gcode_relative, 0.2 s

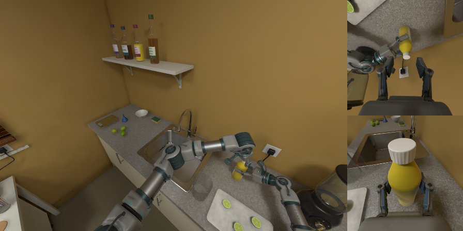R 674 -130 1029, 30 88 -37, 95 -33 0, 58. L 603 -103 1183, 37 -21 -90, 61 79 6, 57. Base. Camera 74 39 1756, 72 40 -57, 48 -88 0

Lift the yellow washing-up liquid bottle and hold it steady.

T1 G91 G1 X0.1 Y0.2 Z-2.0 A0.3 B0.2 C0.0 S43.8
